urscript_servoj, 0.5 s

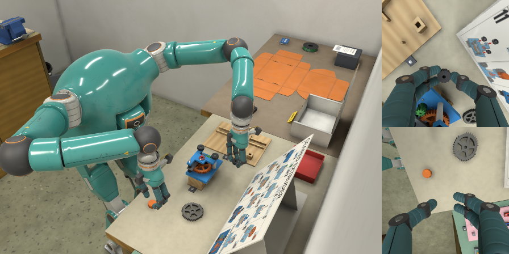R joints 123 81 -87 112 109 -87 60, 461 -240 979, -1 0 -100, 100 -7 -1, 29, tips 0 -24 145, 12 22 146, -12 23 146. L joints 123 51 -93 87 -74 79 24, 552 98 923, 1 -1 -100, 82 -57 2, 17, tips 0 17 145, 12 -16 147, -12 -17 147. Torso joints 410. Base. Camera 937 -683 1783, -46 62 -64, 80 61 1
servoj([2.1466, 1.4145, -1.5230, 1.9477, 1.8995, -1.5200, 1.0392]) # right
rq_move(195) # right
set_thumb([0.000, -0.024, 0.145]) # right
set_index([0.012, 0.022, 0.146]) # right
set_middle([-0.012, 0.023, 0.146]) # right
servoj([2.1430, 0.8920, -1.6241, 1.5149, -1.2884, 1.3785, 0.4268]) # left
rq_move(221) # left
set_thumb([0.000, 0.017, 0.145]) # left
set_index([0.012, -0.016, 0.147]) # left
set_middle([-0.012, -0.017, 0.147]) # left
set_torso([0.410])
set_base([0.000, 0.000, 0.0000])

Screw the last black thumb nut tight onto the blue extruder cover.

servoj([2.1460, 1.4208, -1.5221, 1.9488, 1.8985, -1.5230, 1.0333]) # right
set_index([0.012, 0.023, 0.146]) # right
servoj([2.3149, 0.8769, -1.6347, 1.5197, -1.1555, 1.4654, 0.8517]) # left
rq_move(251) # left
set_thumb([0.000, 0.008, 0.142]) # left
set_index([0.012, -0.009, 0.145]) # left
set_middle([-0.012, -0.010, 0.145]) # left
